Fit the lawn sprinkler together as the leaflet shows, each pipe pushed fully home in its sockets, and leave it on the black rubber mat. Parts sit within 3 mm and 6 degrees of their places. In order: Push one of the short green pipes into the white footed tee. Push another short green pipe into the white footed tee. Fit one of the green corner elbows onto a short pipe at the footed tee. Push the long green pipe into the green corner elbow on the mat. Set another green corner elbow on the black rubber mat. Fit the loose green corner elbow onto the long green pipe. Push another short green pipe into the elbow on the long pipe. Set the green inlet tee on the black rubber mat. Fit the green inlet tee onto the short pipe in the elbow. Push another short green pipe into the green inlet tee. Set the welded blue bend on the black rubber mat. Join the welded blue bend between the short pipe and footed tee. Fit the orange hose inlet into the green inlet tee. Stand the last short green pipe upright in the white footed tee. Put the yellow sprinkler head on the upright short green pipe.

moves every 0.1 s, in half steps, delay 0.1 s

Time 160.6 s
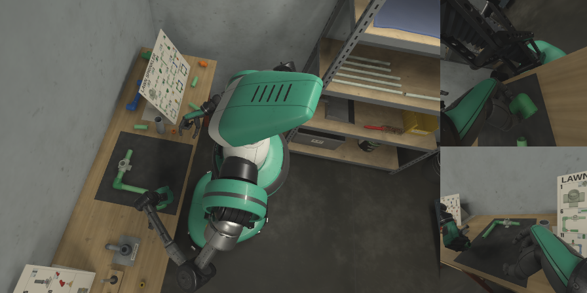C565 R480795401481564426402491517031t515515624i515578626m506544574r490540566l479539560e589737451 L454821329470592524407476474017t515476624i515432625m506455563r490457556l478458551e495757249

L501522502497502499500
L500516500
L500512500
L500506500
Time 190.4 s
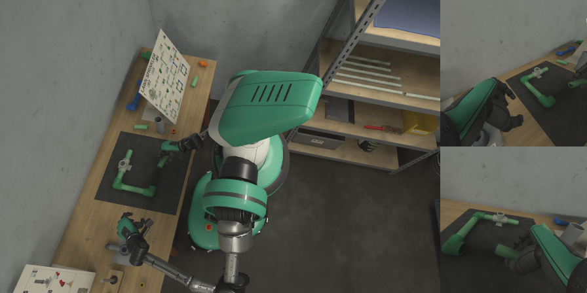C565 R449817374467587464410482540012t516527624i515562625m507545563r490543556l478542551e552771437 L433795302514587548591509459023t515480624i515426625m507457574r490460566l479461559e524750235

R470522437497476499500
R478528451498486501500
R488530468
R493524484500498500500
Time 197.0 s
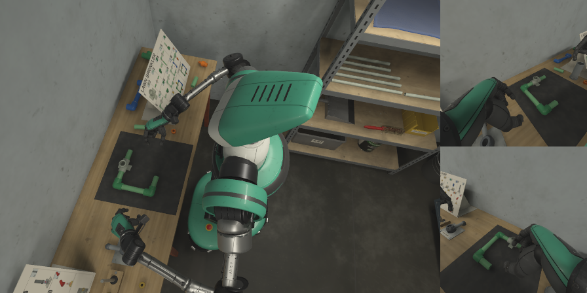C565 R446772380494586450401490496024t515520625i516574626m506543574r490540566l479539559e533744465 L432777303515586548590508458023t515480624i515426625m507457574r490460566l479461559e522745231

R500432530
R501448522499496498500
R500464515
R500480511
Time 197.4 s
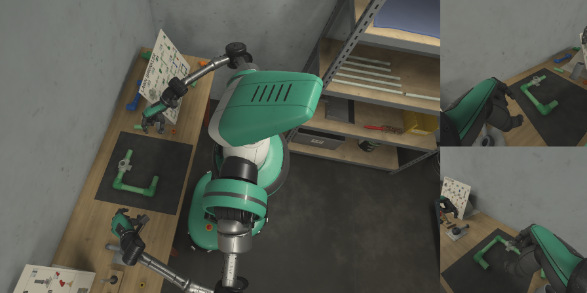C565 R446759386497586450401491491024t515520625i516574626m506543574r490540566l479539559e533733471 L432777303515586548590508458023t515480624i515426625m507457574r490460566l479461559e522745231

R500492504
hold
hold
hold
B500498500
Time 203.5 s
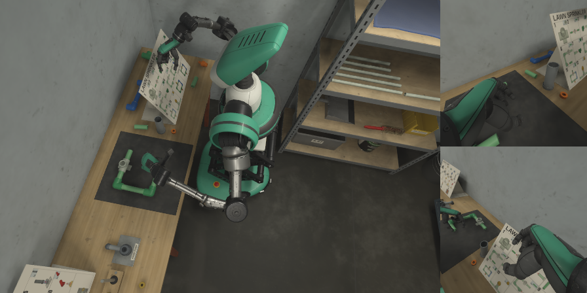C565 R456748465501593464403492476030t515516625i516578626m506543574r490540566l479539559e521759542 L444807376515586548591508458023t515480624i515426625m507457574r490460566l479461559e535782311

R460456594521480504500
R455480602522480506500
R454494605521480508500
R454498605522478510500
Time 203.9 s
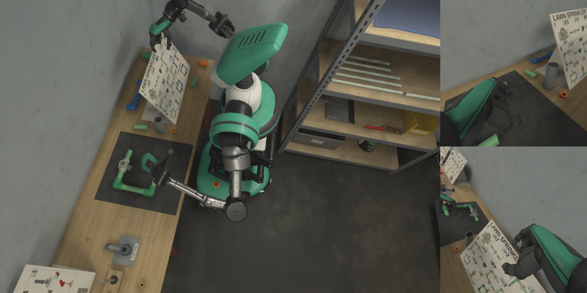C565 R447739485502598479408493461030t515516625i516578626m506543574r490540566l479539559e516753542 L444807376515586548591508458023t515480624i515426625m507457574r490460566l479461559e535782311

R454500605525478511500
R455500602525478511500
R455502602525478511500
R455500602523478514500
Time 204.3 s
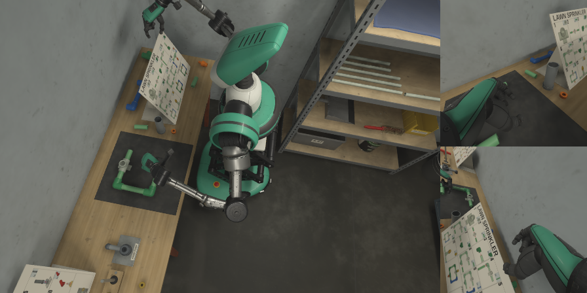C565 R437739508497600495416494446030t515516625i516578626m506543574r490540566l479539559e516750543 L444807376515586548591508458023t515480624i515426625m507457574r490460566l479461559e535782311

R457500602522478516500
R457502602522478516500
R457502602522478516500
R457506602522478516500
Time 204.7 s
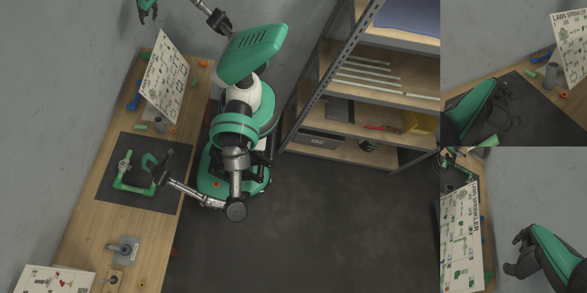C565 R427740530486599509426495433030t515516625i516578626m506543574r490540566l479539559e513747542 L444807376515586548591508458023t515480624i515426625m507457574r490460566l479461559e535782311

R459520601521478519500
R463540595520478520500
R468568577518478521500
R477592556517478519500
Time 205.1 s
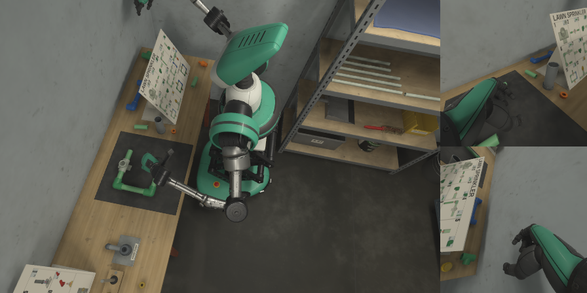C565 R419745551471594519439497421030t515516625i516578626m506543574r490540566l479539559e510745540 L444807376515586548591508458023t515480624i515426625m507457574r490460566l479461559e535782311

R488610533515480520500e543550514
R497618514515480520500
R503622503513482520500
R504622498511482519500
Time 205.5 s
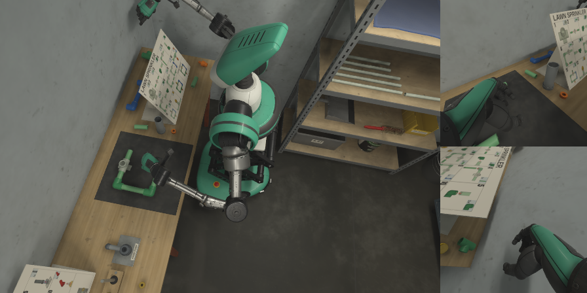C565 R416769557455586523451498413030t515516625i516578626m506543574r490540566l479539559e517754542 L444807376515586548591508458023t515480624i515426625m507457574r490460566l479461559e535783311

R503626497510482518500
R499624494509484516500
R496616486506486513500
R493604484505490511500
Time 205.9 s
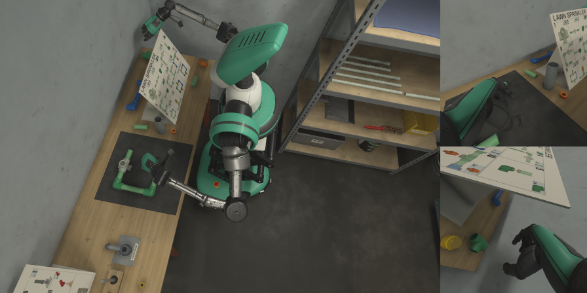C565 R415794556442578523462499407030t515516625i516578626m506543574r490540566l479539559e526766542 L444807376515586548591508458023t515480624i515426625m507457574r490460566l479461559e535782311

R490588478504492509500
R487568475
R489544479501498502500
R493530484
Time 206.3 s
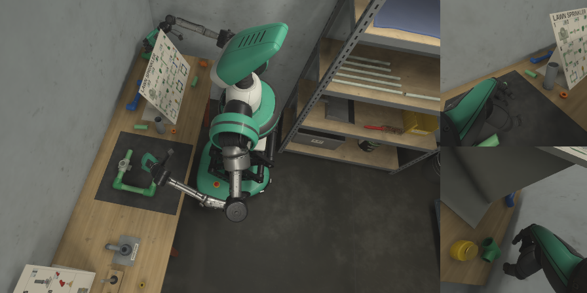C565 R413811552437575522467499406030t515516625i516578626m506543574r490540566l479539559e526774538 L444807376515586548591508458023t515480624i515426625m507457574r490460566l479461559e535782311

R496514491
hold
hold
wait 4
R487514506501500502500
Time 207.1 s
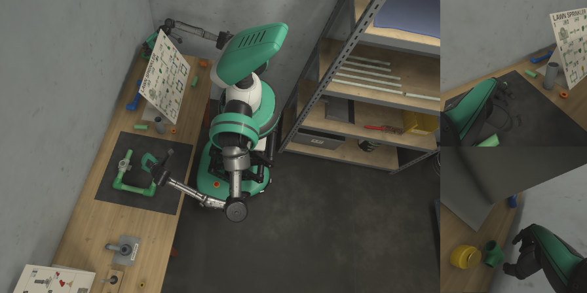C565 R412814550437575522467500406030t515516625i516578626m506543574r490540566l479539559e526776536 L444807376515586548591508458023t515480624i515426625m507457574r490460566l479461559e535782311

R473528512502500504500
R466540513
R470542511
R477536508
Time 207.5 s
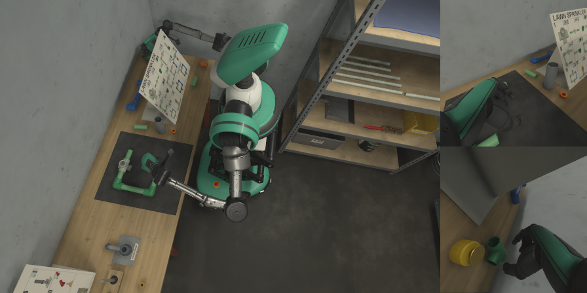C565 R408819552436573522467499406030t515516625i516578626m506543574r490540566l479539559e519777533 L444807376515586548591508458023t515480624i515426625m507457574r490460566l479461559e535782311

R485528506t500503500i500497500
R491518504t500505499i500496499
R495510502t500509499i500492499m500500498r500500498l500500498
Rt501513498i501489498m500500497r500500497
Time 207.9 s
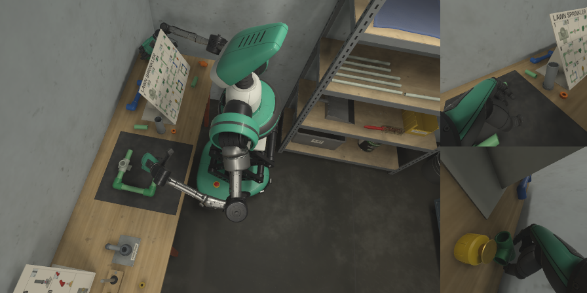C565 R404826554436574522467499406026t515519624i516575625m506543574r490540566l479539559e512776529 L444807376515586548591508458023t515480624i515426625m507457574r490460566l479461559e535782311

R500502500t501512498i501489498m500500497l501500497
Rm500500497r500500497
Rt500505499i500494499m500500497r500500497l501501498
Rm500500497l500500498
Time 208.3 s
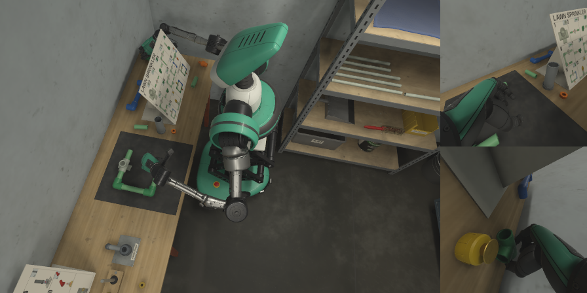C565 R403826554436573522467500406016t515526623i516570625m506543570r491540562l479539556e512776529 L444807376515586548591508458023t515480624i515426625m507457574r490460566l479461559e535782311

Rt500506499i500493499m500500497r500500497l500500498
Rt501507499i501492499m500500497l500500498
hold
R500496500t501509499i501491499m500500497r499501498l500501498
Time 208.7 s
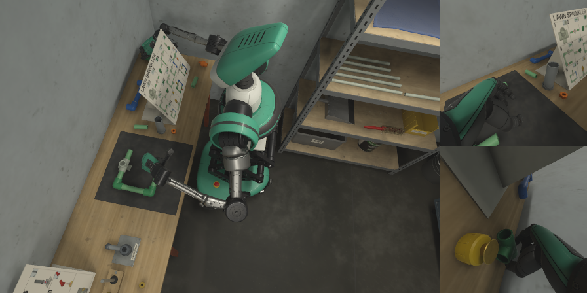C565 R403826554436573522467500406016t515526624i515570625m506543566r491540559l479540553e512776529 L444807376515586548591508458023t515480624i515426625m507457574r490460566l479461559e535782311

R500484500i501491498m500501498
R506468499t500510498i501490498m500501498
R531446491i501489498m500501499r500501499l500501499e559498535
R557432481t500511498
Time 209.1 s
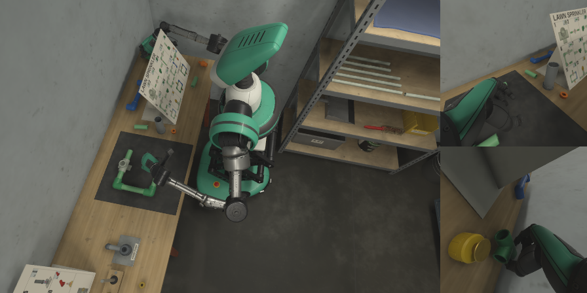C565 R404822554436573522467500406017t515526624i515569625m506544563r490541557l478541552e513776530 L444807376515586548591508458023t515480624i515426625m507457574r490460566l479461559e535782311

R555440485t501512497i501488497r500502499
R529456501t502513497i502488497
R511460515
R510448522498502496500t501513497
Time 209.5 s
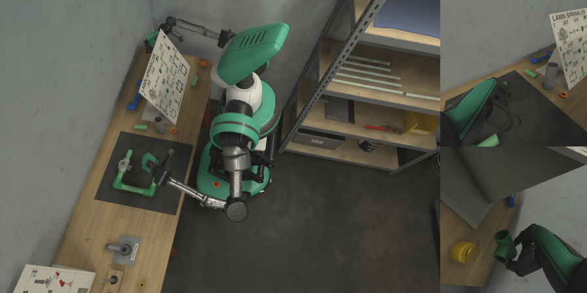C565 R413810552436573522467500406017t515526624i515569625m506545563r490543556l478542551e527774538 L444806376515586548591508458023t515480624i515426625m507457574r490460566l479461559e535782311

R512426523497506493500
R512404523496508491500
R509390516493512488500
R504378509492514486500
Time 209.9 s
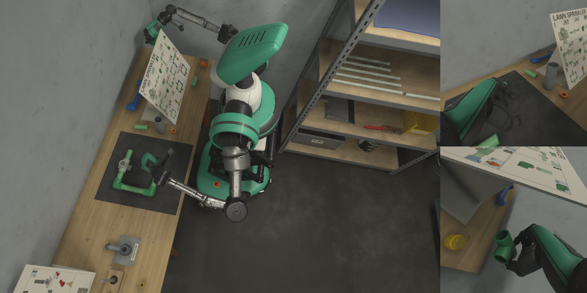C565 R416794557441577523463499407017t515526624i516569625m506545563r490543556l478542551e528768541 L444807376515586548591508458023t515480624i515426625m507457574r490460566l479461559e535782311

R500376504490516482500
R499374503490518482500
R499376498489518481500
R500378496488520481500
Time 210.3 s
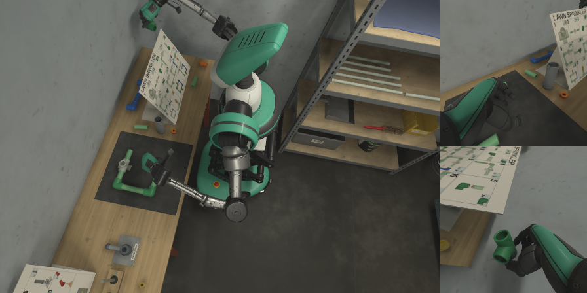C565 R416768558453585524452498412017t515526624i516569625m506545563r490543556l478542551e521758543 L444807376515586548591508458023t515480624i515426625m507457574r490460566l479461559e535782311

R506384480486520482500
R514392461486520482500e471446493
R524414435485522480500
R533438416483522481500
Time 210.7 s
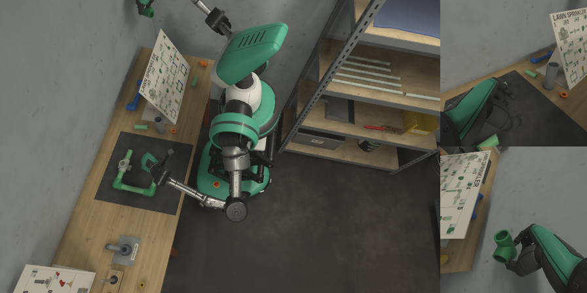C565 R419745552469593520439497421017t515526624i516569625m506545563r490543556l478542551e512746541 L444807376515586548591508458023t515480624i515426625m507457574r490460566l479461559e535782311

R539466404481522482500
R542486401479522483500
R543498398478522484500
R544500396478522484500
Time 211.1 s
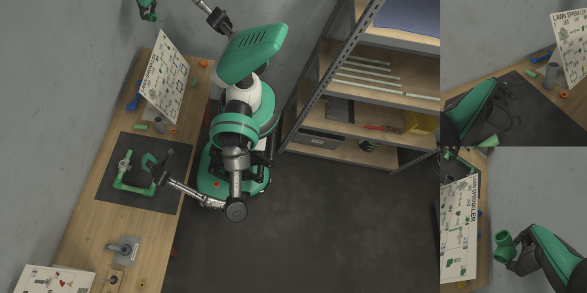C565 R428739531484598511427496432017t515526624i516569625m506545563r490543556l478542551e513746542 L444807376515586548591508458023t515480624i515426625m507457574r490460566l479461559e535782311

R544500396478522485500
R544500396477522486500e516512506
R544500396475522487500
R544500396475522487500
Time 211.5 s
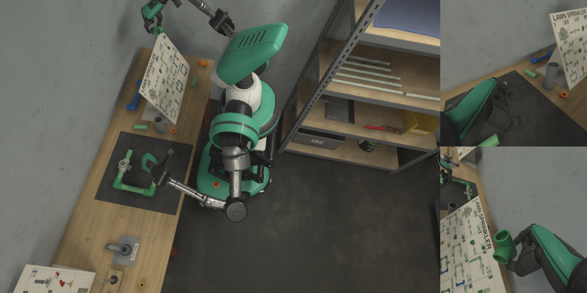C565 R438739509494600497416494446017t515526624i516569625m506545563r490543556l478542551e517749543 L444807376515586548591508458023t515480624i515426625m507457574r490460566l479461559e535782311

R544500396475522489500
R544500396474522490500
R546504395474522492500
R547508397477520493500
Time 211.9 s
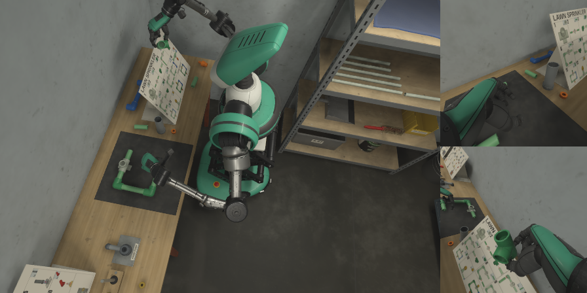C565 R447739486500598480408492461016t515526624i516569625m506545563r490543556l478542551e518752543 L444807376515586548591508458023t515480624i515426625m507457574r490460566l479461559e535783311

R534524404
R518544411497502499500
R508558414509496500500
R506564410517492504500
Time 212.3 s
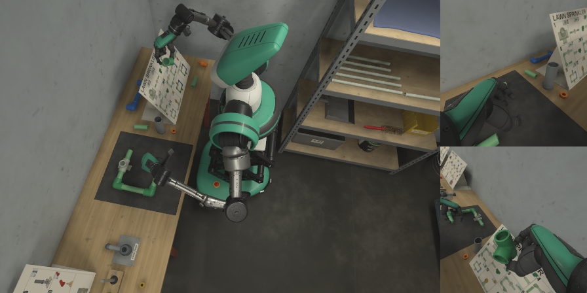C565 R454746466501597474406492468016t515526624i516569625m506545563r490543556l478542551e515755541 L444807376515586548591508458023t515480624i515426625m507457574r490460566l479461559e535783311

R509566406523488507500
R509564406526486510500
R510562408527486512500
R511562410529486511500
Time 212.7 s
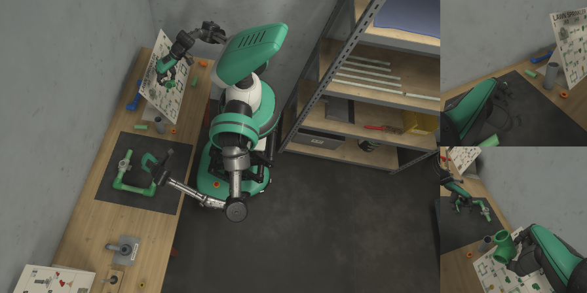C565 R455760447497600491409494458016t515526624i516569625m506545563r490543556l478542551e503758532 L444807376515586548591508458023t515480624i515426625m507457574r490460566l479461559e535783311

R511562410530486513500
R509560411531484515500
R510560413529484516500
R511560415529484516500
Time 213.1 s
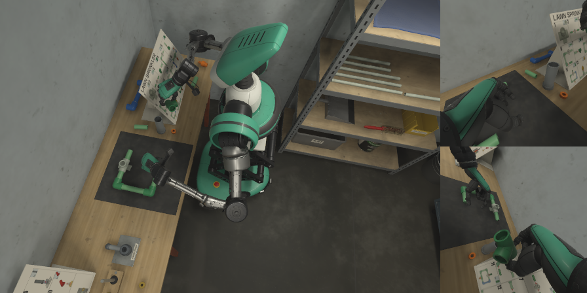C565 R457773429487598512415496448016t515526624i516569625m506545563r490543556l478542551e490759517 L444807376515586548591508458023t515480624i515426625m507457574r490460566l479461559e535783311

R512560414530484518500
R512562414528484518500e464490407
R512562414526484519500
R512564412525484517500
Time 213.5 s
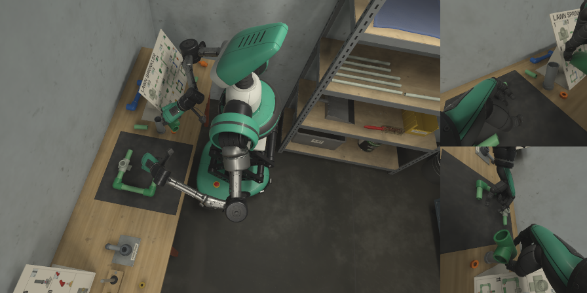C565 R459786411473591531422498438016t515526624i516569625m506545563r490543556l478542551e480758498 L444807376515586548591508458023t515480624i515426625m507457574r490460566l479461559e535782311

R512568412523486518500t502513497
R511572415521486517500e504530400
R510574424518488516500e522562416
R511574434515490513500e538580433
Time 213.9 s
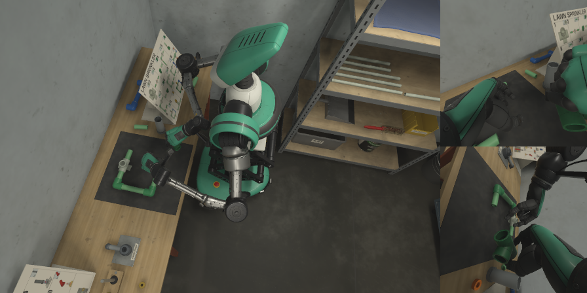C565 R460801393458580542429500430017t515526624i516569625m506545563r490543556l478542551e478760476 L444807376515586548591508458023t515480624i515426625m507457574r490460566l479461559e535782311

R509570455508492509500e542578457
R506564473504494505500e541568480
R501554488e533554496
R499536498e523534503
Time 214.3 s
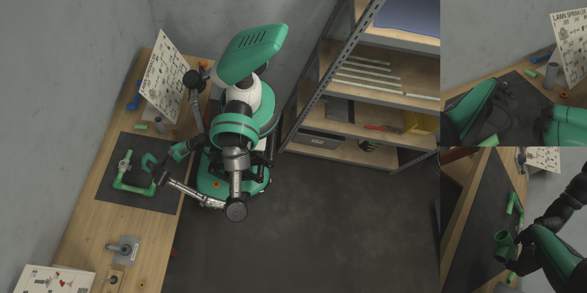C565 R462814385451574546432500426017t515526624i516569625m506545563r490543556l478542551e486775465 L444807376515586548591508458023t515480624i515426625m507457574r490460566l479461559e535782311

R499520503e513518505
R501508502
hold
hold
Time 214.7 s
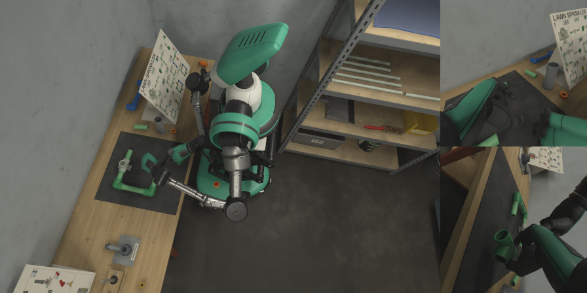C565 R462818385451575545432500426017t515526624i516569625m506545563r490543556l478542551e490780465 L444807376515586548591508458023t515480624i515426625m507457574r490460566l479461559e535782311

hold
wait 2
R495512502492494497500e507516521
R491524504486490493500e517532538
R492526506489492494500e521532532
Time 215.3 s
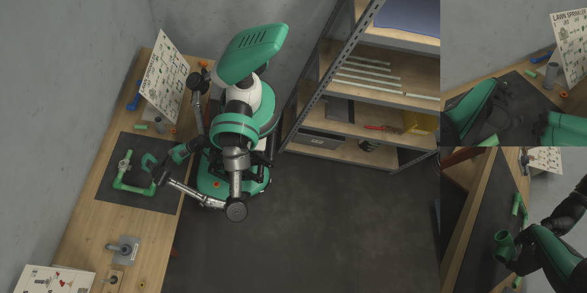C565 R461820385451577541434499425017t515526624i516569625m506545563r490543556l478542551e490781467 L444807376515586549591508458023t515480624i515426625m507457574r490460566l479461559e535782311

R496520502e519524514
R499516498e517518504
R502512499e513516501
R502506499e509510500
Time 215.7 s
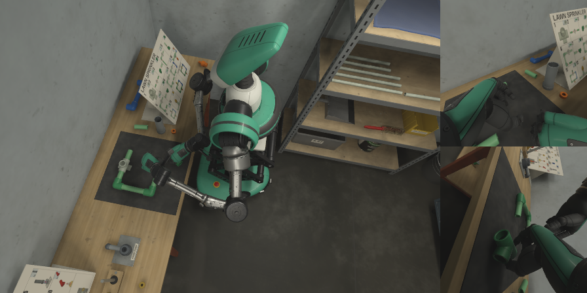C565 R460824385452579537436497423017t515526624i516569625m506545563r490543556l478542551e494787471 L444807376515586548591508458023t515480624i515426625m507457574r490460566l479461559e535782311

hold
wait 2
Rt501510498i501491498
Rt500503499i500497499
Rt500499500i500501500
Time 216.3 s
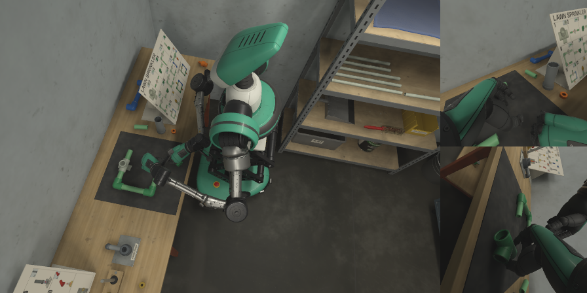C565 R460825385451579537436497423017t515526624i516569625m506545563r490543556l478542551e495788471 L444807376515586548591508458023t515480624i515426625m507457574r490460566l479461559e535782311

Rt500499500i500501500
Rt500498500i500502500
Rt500498500i500502500
Rt500495500i500504500m500500502r500499501l500499501
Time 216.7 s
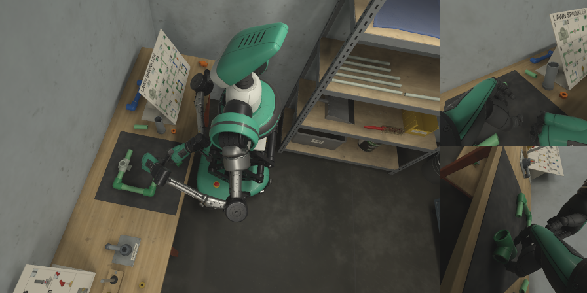C565 R460825385451579537436497423020t515523624i515572625m506545563r490543556l478542551e495788471 L444807376515586548591508458023t515480624i515426625m507457574r490460566l479461559e535782311

Rm500499506r500497503l500500503
Rm500500506r500498506l500499503
Rm500500506r500499504l501497504
R500498500t501497500i500502500m500500505r500500503l501498504 L499500498
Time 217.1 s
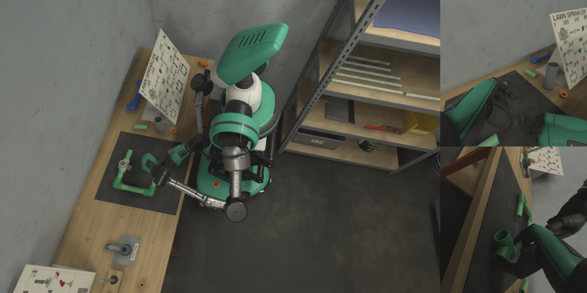C565 R460825385451579537436497423026t515519624i515575625m506544569r490540561l478541554e495788471 L444807376515586548591508458023t515480624i515426625m507457574r490460566l479461559e535782311

R505486496m500499504r500500502l500500502e509508496 L493500488
R509472492499500498500t500497500i500502500r500500502l500500502e518516490 L484502474
R512460488494500492500m500500501r500500502 L474502455
R509454490486500484500m500500501r500500502l501500502 L465500441501500502500
